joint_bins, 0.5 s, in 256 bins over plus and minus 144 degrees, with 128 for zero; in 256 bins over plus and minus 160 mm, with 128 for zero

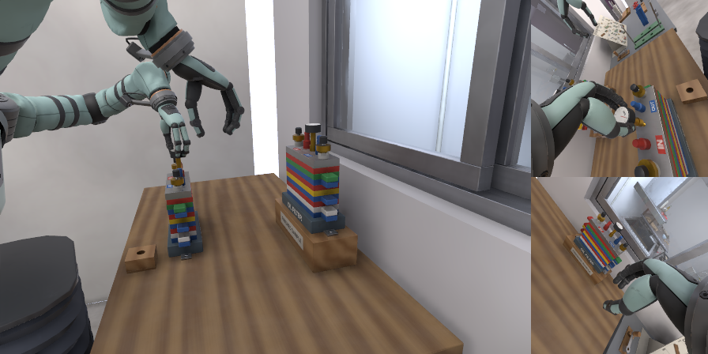R joints 125 82 -86 133 115 -98 116, 427 -180 1112, 1 0 -100, 99 -12 1, 33, tips 13 16 105, 20 62 105, 6 62 106. L joints 76 63 -46 117 -105 82 148, 439 96 1029, 1 1 -100, -22 98 1, 28, tips 13 -18 105, 21 -57 105, 5 -60 106. Torso joints 214. Base. Camera 222 -668 1180, 50 82 -28, 84 -53 -5

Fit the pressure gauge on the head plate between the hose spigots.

128 128 128 128 128 128 128 103 128 128 128 128 128 128 128 128 128 127 128 128 129 127 127 128 42 128 128 128 128 128 128 128 128 128 128 128 128 128
